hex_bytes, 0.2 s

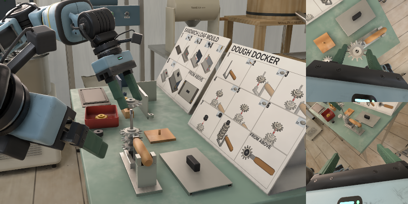R -128 198 413, 25 65 71, 93 4 -37, 110. L -59 269 785, 39 89 -22, -48 -1 -88, 55. Camera 434, 0 33 94, 100 1 0

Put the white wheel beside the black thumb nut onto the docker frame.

8018008018008008000007EB800834800800800962
